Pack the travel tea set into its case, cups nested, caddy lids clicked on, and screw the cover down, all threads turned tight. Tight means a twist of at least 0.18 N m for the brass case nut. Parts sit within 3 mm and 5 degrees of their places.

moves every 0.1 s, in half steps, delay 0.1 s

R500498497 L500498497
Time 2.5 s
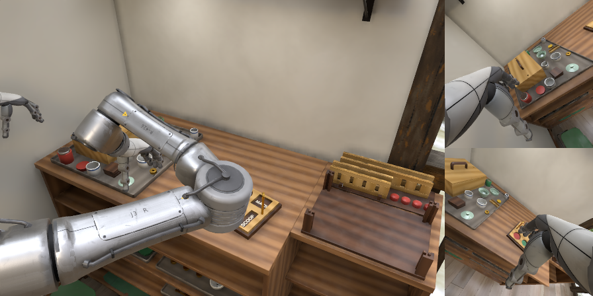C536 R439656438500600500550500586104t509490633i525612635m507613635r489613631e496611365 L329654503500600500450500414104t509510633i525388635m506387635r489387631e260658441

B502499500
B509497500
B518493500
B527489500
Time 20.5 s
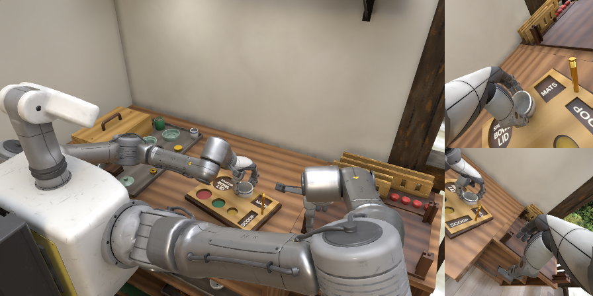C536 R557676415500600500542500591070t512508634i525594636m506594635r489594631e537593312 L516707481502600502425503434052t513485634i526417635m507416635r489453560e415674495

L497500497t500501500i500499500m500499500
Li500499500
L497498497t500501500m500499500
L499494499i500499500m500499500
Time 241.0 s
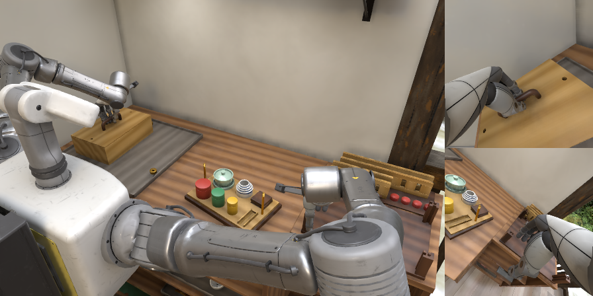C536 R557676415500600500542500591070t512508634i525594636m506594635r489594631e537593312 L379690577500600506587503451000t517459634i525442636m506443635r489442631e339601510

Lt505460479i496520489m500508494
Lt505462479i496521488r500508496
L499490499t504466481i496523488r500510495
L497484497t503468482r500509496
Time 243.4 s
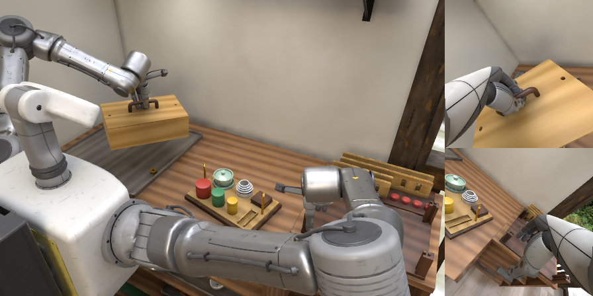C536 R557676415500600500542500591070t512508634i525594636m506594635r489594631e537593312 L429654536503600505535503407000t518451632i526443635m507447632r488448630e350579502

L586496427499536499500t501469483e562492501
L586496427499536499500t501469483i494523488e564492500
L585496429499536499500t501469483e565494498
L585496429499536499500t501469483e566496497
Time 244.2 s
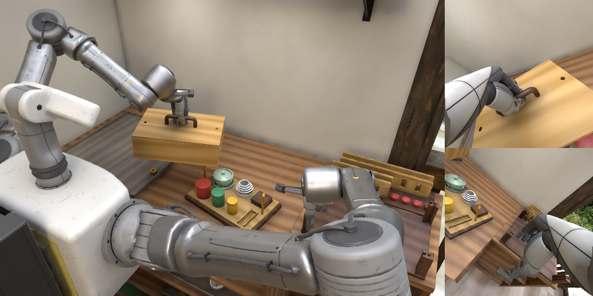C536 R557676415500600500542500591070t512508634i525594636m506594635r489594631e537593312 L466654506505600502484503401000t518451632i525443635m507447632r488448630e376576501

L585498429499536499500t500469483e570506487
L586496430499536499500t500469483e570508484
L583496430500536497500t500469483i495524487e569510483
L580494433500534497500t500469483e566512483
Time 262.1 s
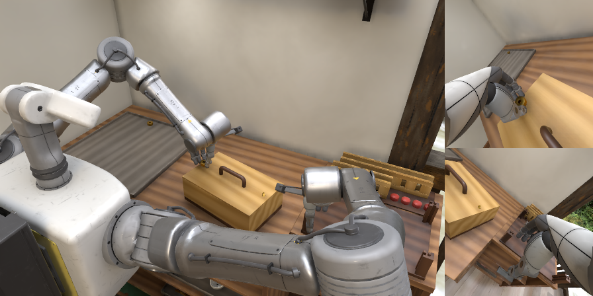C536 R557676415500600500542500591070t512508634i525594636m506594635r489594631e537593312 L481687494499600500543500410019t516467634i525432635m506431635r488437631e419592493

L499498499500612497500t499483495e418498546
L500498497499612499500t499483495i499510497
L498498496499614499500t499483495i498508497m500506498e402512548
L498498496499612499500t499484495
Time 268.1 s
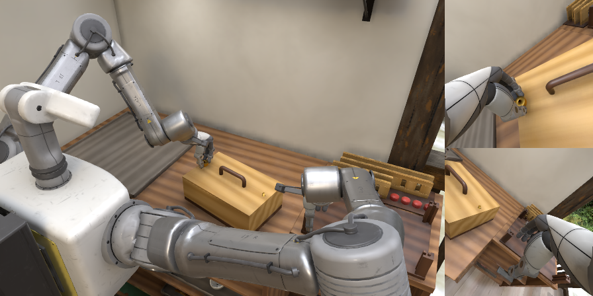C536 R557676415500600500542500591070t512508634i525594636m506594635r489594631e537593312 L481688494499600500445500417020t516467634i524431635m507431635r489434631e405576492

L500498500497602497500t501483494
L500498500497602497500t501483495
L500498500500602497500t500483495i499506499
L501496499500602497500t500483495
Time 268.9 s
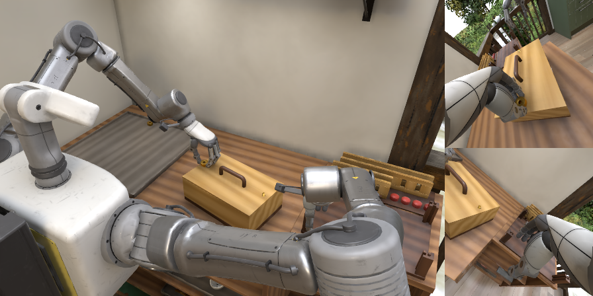C536 R557676415500600500542500591070t512508634i525594636m506594635r489594631e537593312 L481688494500600501411500546020t515468634i525432635m507432635r489434631e392584502

L500498497500602500500t501482494e547584523
L499498499499586501500t501481494i500504499m500502499
L500498497499548501500t500481494
Lt500482495m499504499
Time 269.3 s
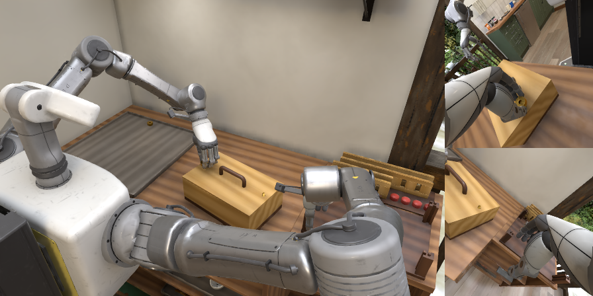C536 R557676415500600500542500591070t512508634i525594636m506594635r489594631e537593312 L481688495500600500462500592020t516467634i525431635m507431635r489434631e401596505

Lt500483495i499506498
L498498496500502500500t500483495m500504499
L501498496t500482495
Lt500482495
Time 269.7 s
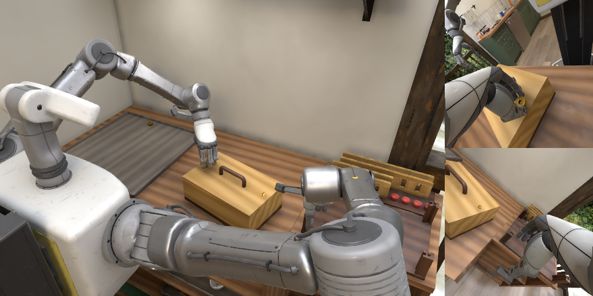C536 R557676415500600500542500591070t512508634i525594636m506594635r489594631e536593312 L481688495500600500469500595020t516468634i525431635m506431635r489434631e402597505

Lt500489497i500503499m500502499
Lt500498500i500501500m499500500
L500498497499484499500t500501500i500499500m500499500r500499500
L500498497499448499500m500499500
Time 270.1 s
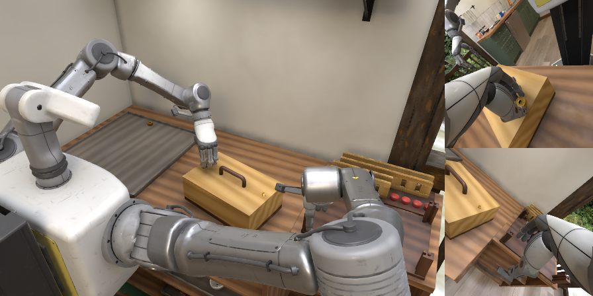C536 R557676415500600500542500591070t512508634i525594636m506594635r489594631e537593312 L481688494500600500468500595022t515469635i525431635m506431635r489434631e403597505

L499498499500414500500t500500499i500498500m500498500r500498500
L496498499500400500500m500498500r500498500
L497496497500398497500t500501499i500497500m500497500r500497500
L499496499500398497500i500499500
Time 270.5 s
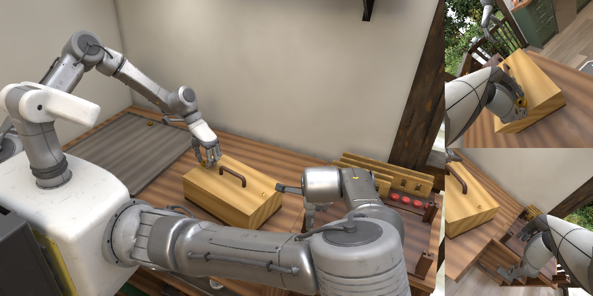C536 R557676415500600500542500591070t512508634i525594636m506594635r489594631e537593312 L481688494499600500420499560026t515471634i525429635m506429635r489432631e393591506

L499498499501398499500
L497498500500398500500
L497498500500398500500r500499500
L497498500501398499500r500498500e550460456
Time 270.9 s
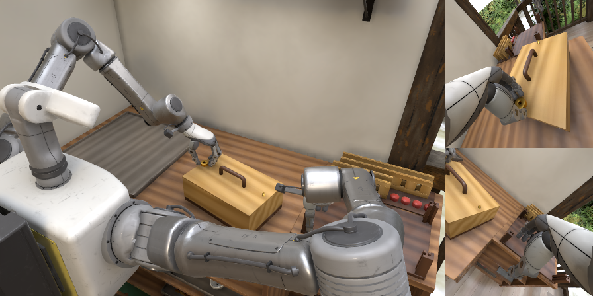C536 R557676415500600500542500591070t512508634i525594636m506594635r489594631e537593312 L481688494500600499400499492028t515473634i525428635m506427635r489430631e390581501

L499498499504398498500r500498500e552484469
L497498500503398500500i500499500m500499500r500497500e553502479
L494500500501398501500
L494502500501398501500r500498500
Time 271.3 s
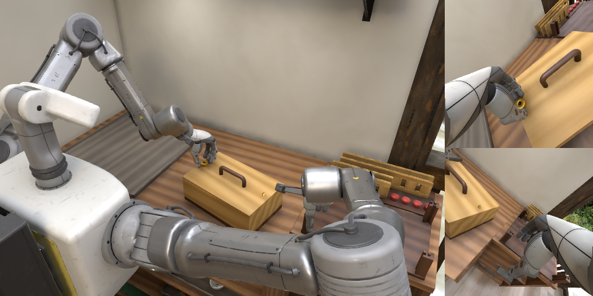C536 R557676415500600500542500591070t512508634i525594636m506594635r489594631e537593312 L482688494501600499431500427029t515473634i525428635m506427635r489427631e399576495

L497500497503398503500t500500501i500499501e597488430
L497498497503398503500
L497498497501398501500e585508437
L497498500501398501500
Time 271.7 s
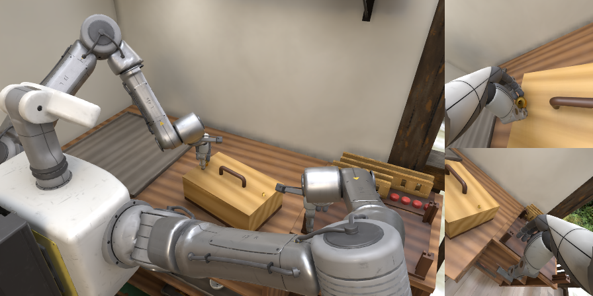C536 R557676415500600500542500591070t512508634i525594636m506594635r489594631e537593312 L481688494501600500498500400030t515473634i525427636m506426635r489426631e415574483

L497498497500414503500
L497500494500450503500
hold
hold
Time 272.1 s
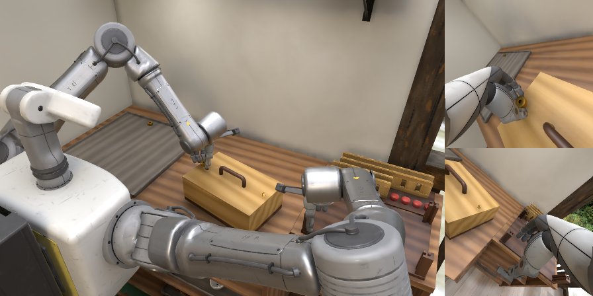C536 R557676415500600500542500591070t512508634i525594636m506594635r489594631e537593312 L481688494500600500545500411030t515473635i525427636m506426635r489426631e426578477

Lt500497500i500502500
L499498499t501494500i500506500m500504501r500504500
Lt501494500i500506500
Lt501494500i500504500m500505500r500504500
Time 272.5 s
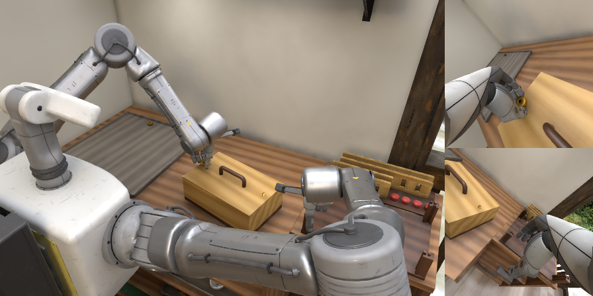C536 R557676415500600500542500591070t512508634i525594636m506594635r489594631e537593312 L481688494500600500545500411024t515469635i525429636m506428636r489428631e426578476

Lt500500499i499501499m500506499r500504500
Lt500496499i499505499m500502499r500505500
Lt501489497i499509498m500502499r500507500
Lt502483495i499512497m500504498
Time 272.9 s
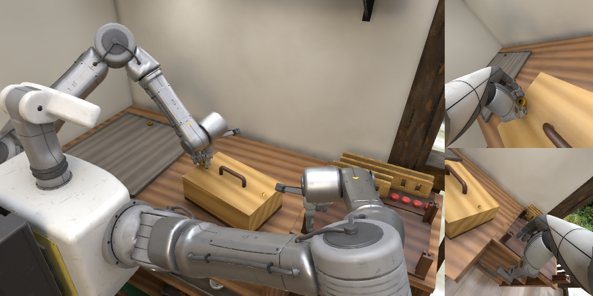C536 R557676415500600500542500591070t512508634i525594636m506594635r489594631e537593312 L481688494500600500545500411022t515469635i525430636m506431636r489434631e426578476

L499498499500502500500t501485496i499509497m500504499
L497498500500532500500t501486496i498509497
L499498501500572500500t501486496i498510497e464478518
L497498500500596497500t501485496m500504498
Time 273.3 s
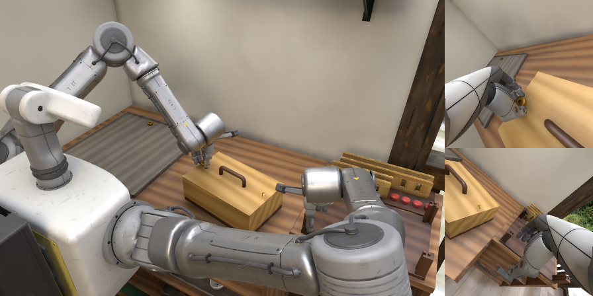C536 R557676415500600500542500591070t512508634i525594636m506594635r489594631e537593312 L481688494499600500531500405020t516467634i525431636m506431636r489438631e425577477

L497498500500600497500t501483495i499510497
L497498500499600499500t502481495i499511497m500505498
L497498500499602499500t501481494e415510566
L499498499499602499500t501481494e401532580
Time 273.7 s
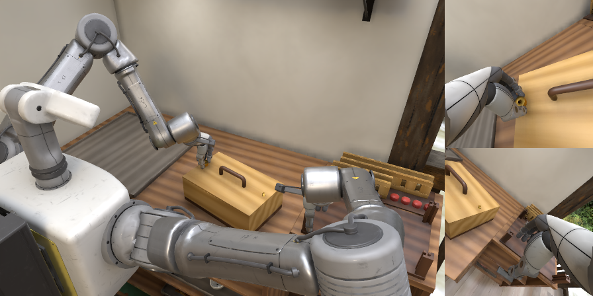C536 R557676415500600500542500591070t512508634i525594636m506594635r489594631e537593312 L481688494499600500461500408020t516467634i525432636m506431635r489438631e412574486

L499498499499602499500t501481494
L499498501499602499500t501482495
L499498501499602499500t501482494
L500498500499602499500t501482494
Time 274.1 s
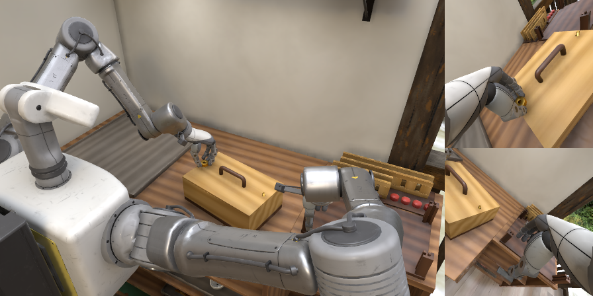C536 R556676415500600500542500591070t512508634i525594636m506594635r489594631e537593312 L481688494499600501409499459019t516467634i526432636m506431635r489438631e393580500

L500496500497600497500t501482494
L500496500497600497500t501481494e516508501
L501498499499602499500t501481494i498509497
L501498499500602500500t501481494
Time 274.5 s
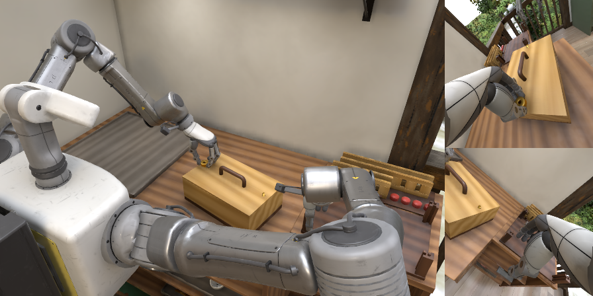C536 R557676415500600500542500591070t512508634i525594636m506594635r489594631e537593312 L481688494500600501405500530019t515468634i526433636m506432635r489438631e389582502

L501496499497600500500t501481494e547550512
L501496499497600500500t501480494m500503499e539580526
L500498500499598501500t501480494e546588522
L500496500499568501500t501480494
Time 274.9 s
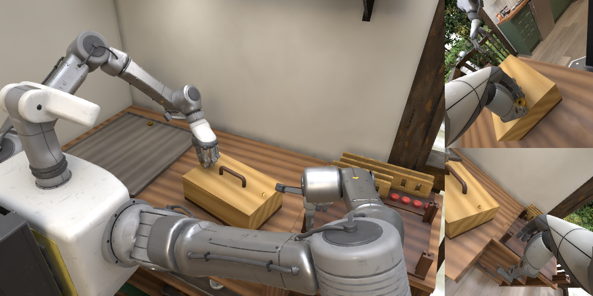C536 R557676415500600500542500591070t512508634i525594636m506594635r489594631e537593312 L481688494501600500449500586020t515468634i525433636m506432635r489438631e397591505

L501496499499528501500t501481494
L501496496500506500500t501481494
Lt501481494
Lt501484496i499508498
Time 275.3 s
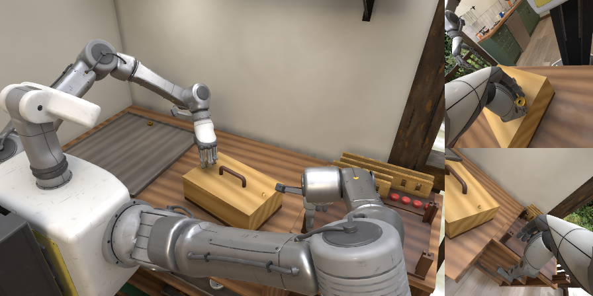C536 R557676415500600500542500591070t512508634i525594636m506594635r489594631e536593312 L481688494500600500469500595020t516468634i525432636m506432635r489438631e402598505

Lt500493498i500503499m500501499
L501496496500496500500t500501500i500499500m500499500
L501498496500466500500r500499500
L501498499500428500500m500499500r500498500
L499496499500404500500t500499500i500499500m500498500r500498500
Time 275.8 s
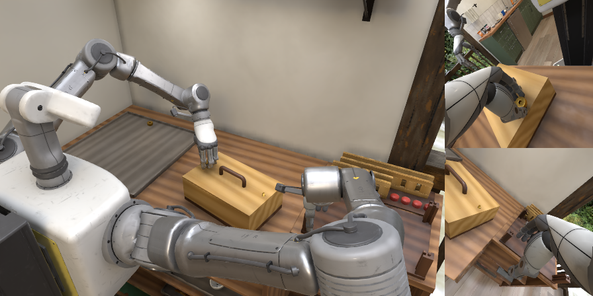C536 R557676415500600500542500591070t512508634i525594636m506594635r489594631e536593312 L481688494500600500461500592023t515471635i525431636m506431635r489438631e400597506

L496496499499398499500t500500499i500498500m500497500r500497500
L499496499500396497500t500503499i500495500m500496500r500496500
L499496499501396499500i500496500
L500496497501398499500
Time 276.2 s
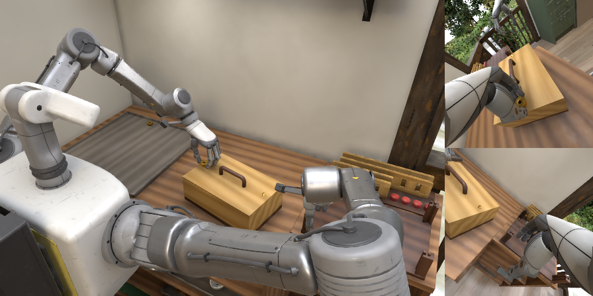C536 R557676415500600500542500591070t512508634i525594636m506594635r489594631e537593312 L481688494500600500411500545027t515472634i525429636m506428635r489434631e389588506

L499498499501398499500t500500501i500499500r500496500
L499498499501398499500r500493500
L499498501501398499500t500499500e556466456
L499498501501396499500e550494476
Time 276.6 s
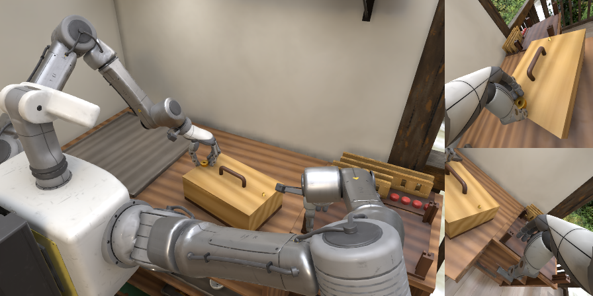C536 R557676415500600500542500591070t512508634i525594636m506594635r489594631e537593312 L481688494500600499403500474031t515474634i525426636m506426635r489429631e393577498

L496500502501396501500e549518492
L493502499500398503500
L494500497501398501500
L497498497503398503500e595492436
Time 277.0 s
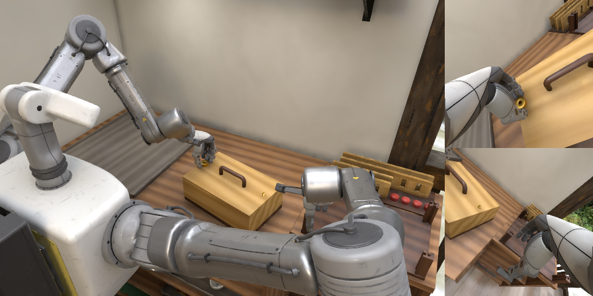C536 R557676415500600500542500591070t512508634i525594636m506594635r489594631e537593312 L481688494501600498446499416031t515473634i525426636m506426635r489426631e403578494

L498498496503398503500
L499498499503398503500
L497500497501400501500e573522456
L496500496501430501500
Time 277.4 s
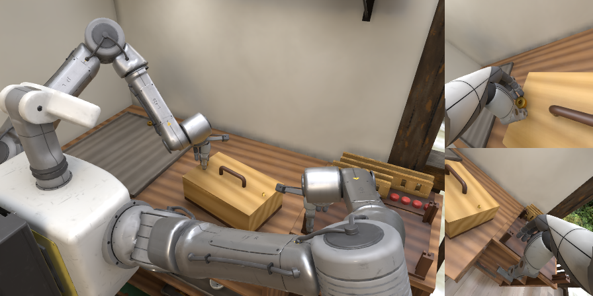C536 R557676414500600500542500591070t512508634i525594636m506594635r489594631e537593312 L481688495501600500515500401031t515473634i525426636m506426635r489426631e419578483

L498498496501470501500
L497498497
hold
Li500503499m500501500
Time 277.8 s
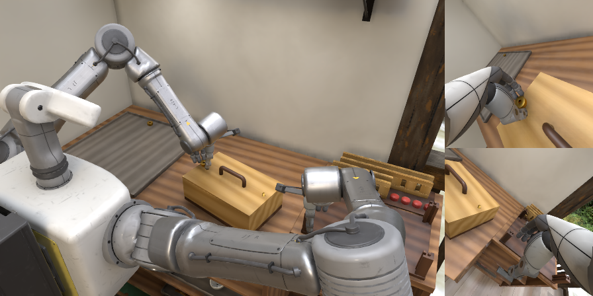C536 R557676415500600500542500591070t512508634i525594636m506594635r489594631e537593312 L481688494500600500545500411031t515473634i525426636m506426635r489426631e425579479

Lt501496500i500506499m500504500r500504500
Li500506500
Lm500505500r500504500
Lt500497500i499498500m500505500r500504500
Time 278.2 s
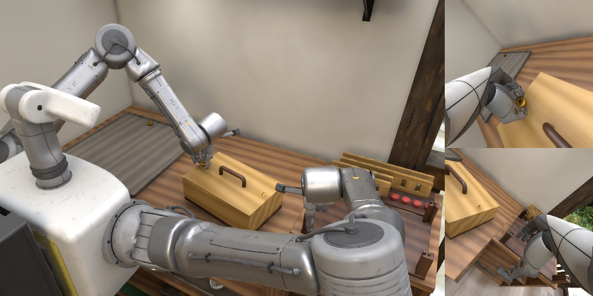C536 R557676415500600500542500591070t512508634i525594636m506594635r489594631e537593312 L481688494500600500545500411024t515470634i525430635m506429635r489428631e426579479

Lt500501500m500505500r500504500
Lt500496499i499506499m500500499r500506500
Lt501490497i499510498m500502498
L499498499500502500500t500493499i500507499m500501499
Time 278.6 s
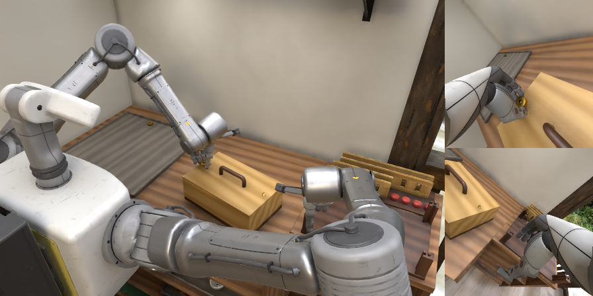C536 R557676415500600500542500591070t512508634i525594636m506594635r489594631e537593312 L481688494500600500545500411023t515470634i525429635m506431636r489434631e425579479

L499498499500532500500t500492498i500506498m500503499
L497498500500570500500t500491498i499508498
L497498500499594499500t501489497m500504499
L496498499499600499500t501488497i499508498e430488547
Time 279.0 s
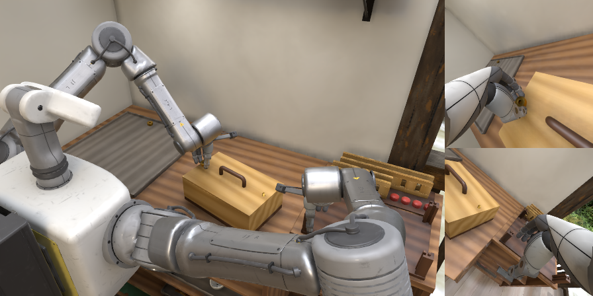C536 R557676415500600500542500591070t512508634i525594636m506594635r489594631e537593312 L481688494500600500523501403021t516468634i525432635m506431635r489436631e422578481

L496498499499602499500t501486496i499509497m500504498
L497498500499602499500t501485495e415510560
L497498500499602499500t501484495i498511497m500506498
L497498500499602499500t501484496m500505499r500502500e412528560
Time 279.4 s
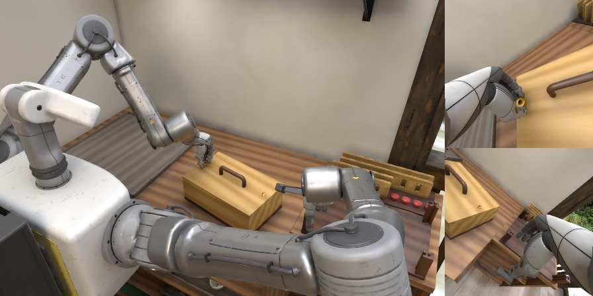C536 R557676415500600500542500591070t512508634i525594636m506594635r489594631e537593312 L481688494499600500452500412020t516468634i525433635m506432635r489436631e406577492

L497498500499602499500t501484496
L497498500499602499500t501484496i499510497e437524537
L497498500497602497500t501483495
L499498499497600497500t501483495
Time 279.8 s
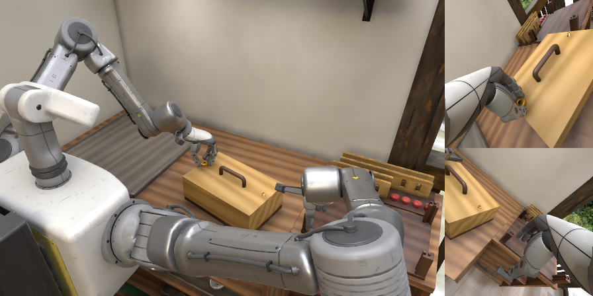C536 R557676415500600500542500591070t512508634i525594636m506594635r489594631e537593312 L481688494499600501406499467020t515468634i525433636m506432635r489438631e391581501

L500498500499600499500t501483495
L500498500499602499500t501483495e537514496
L500498500499602499500t501483495
L500498500497602500500t501483495e547550512
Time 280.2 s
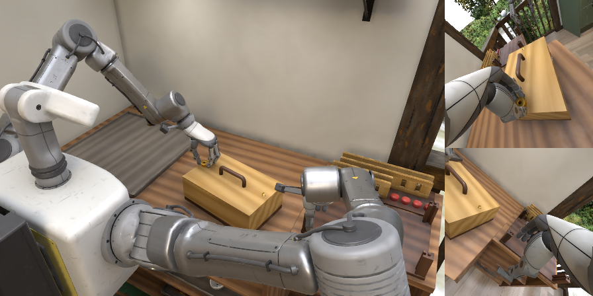C536 R557676415500600500542500591070t512508634i525594636m506594635r489594631e537593312 L481688494500600501408500539020t515469634i525434635m506433635r489438631e391583502

L501498499499602501500t501483495e544576523
L500498500500598500500t501482495m501503499
L500498500500568500500t501482495
Lt501483495
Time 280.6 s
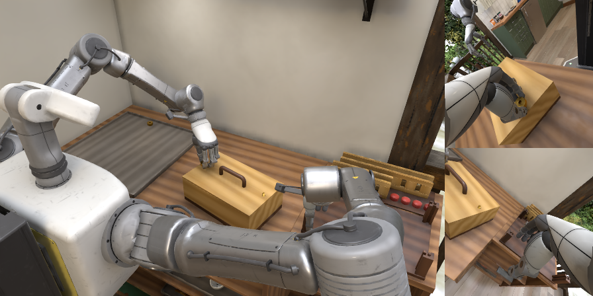C536 R557676415500600500542500591070t512508634i525594636m506594635r489594631e537593312 L481688494501600500457500590020t515469634i525433635m506432635r489438631e400594505

L500498497499506501500t501483495
Lt501483495
Lt501483495
Lt501485496i499508498
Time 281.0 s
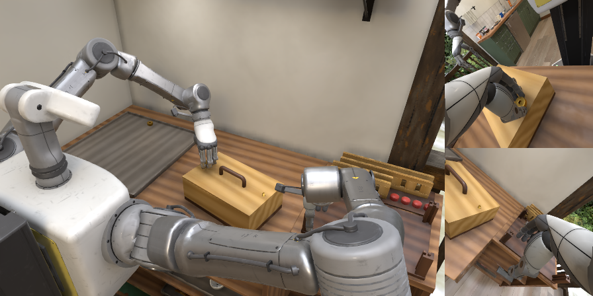C536 R557676415500600500542500591070t512508634i525594636m506594635r489594631e537593312 L481688494500600500469500595020t515469634i525433635m507432635r489438631e403596504

Lt500494499i499503499m500501500e500514506
L501498499500498500500t500501500i500499500m500499500
L500498500500466500500r500499500e469508515
L500498500500428500500i500499500m500499500r500498500
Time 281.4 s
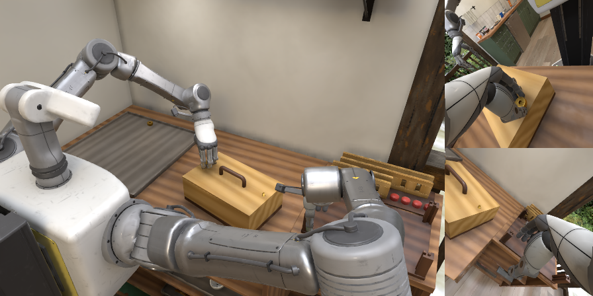C536 R557676415500600500542500591070t512508634i525594636m506594635r489594631e537593312 L481688494500600500469500595022t515470634i525433636m507432636r489438631e403597505

L497498500501404499500t500500499m500498500r500498500
L496496499501398499500t500501500i500498500m500497500r500497500
L497496497500398497500t499503500i500496500m500496500r500496500
L499496499500398497500i500496499
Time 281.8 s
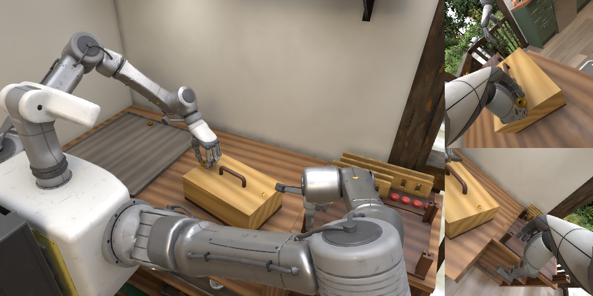C536 R557676415500600500542500591070t512508634i525594636m506594635r489594631e537593312 L481688494499600500420499560025t515472634i525431636m507430635r489436631e391591507

L499498499499398499500i500498500
L497498500500398500500t500499500i500498500m500499500r500495500
L497498500503398500500r500493500e551446449
L499496501503398500500e554466458
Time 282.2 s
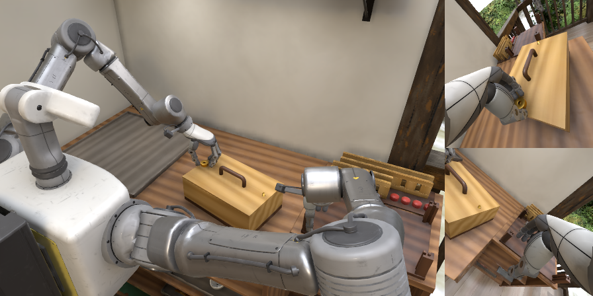C536 R557676415500600500542500591070t512508634i525594636m506594635r489594631e537593312 L481688494500600499400500492031t515474634i525427636m507427636r489432631e391580500

L497498500503398500500e549496478
L494500500501398501500e553508482
L492502500503398503500
L496500499503398503500
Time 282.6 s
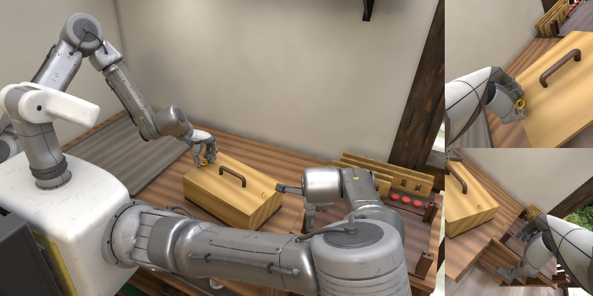C536 R557676415500600500542500591070t512508634i525594636m506594635r489594631e537593312 L482688494501600499431500427031t515473634i525426636m507426636r489426631e400577495

L497498497503398503500e596490431
L497498497501398501500
L497498497501398501500
L499500499501400501500e572526453
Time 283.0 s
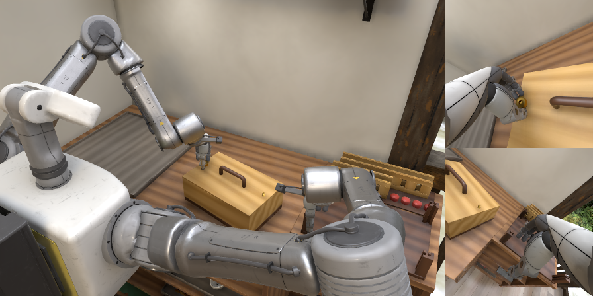C536 R557676415500600500542500591070t512508634i525594636m506594635r489594631e537593312 L481688494501600499498499400031t515473634i525426636m507426636r489426631e417575483

L497500497500432503500
L498498496500470503500
hold
hold
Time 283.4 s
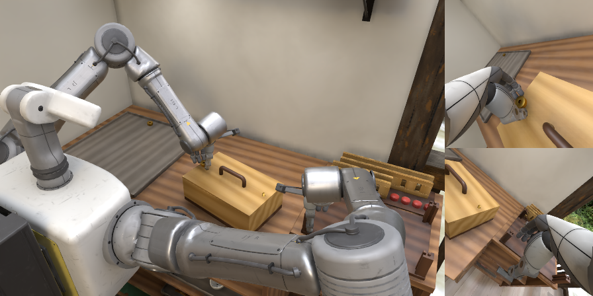C536 R557676415500600500542500591070t512508634i525594636m506594635r489594631e537593312 L481688494500600499545499411031t515473634i525426636m507426636r489426631e426578477

Lt500498500i499502500m500502500
Lt501495500i499505500m500505500r500504500
Lt501495500i500506500m500506500
Lt501495500i500506500m500506500r500504500
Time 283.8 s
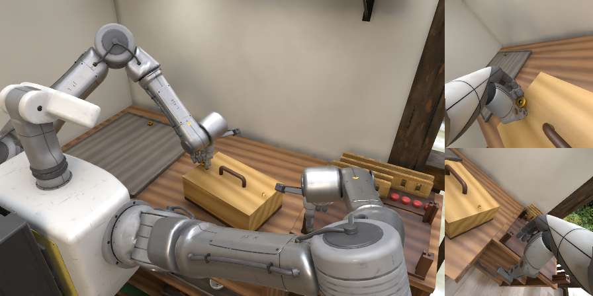C536 R557676415500600500542500591070t512508634i525594636m506594635r489594631e537593312 L481688494500600500545500411027t515471634i525428636m507428636r489427631e426579477

Lt500498499i500502499m500501499r500505500
Lt501492497i499505498m499502498r500506500
Lt501485495i499508497m499504497
Lt501483495i499509497m500505498
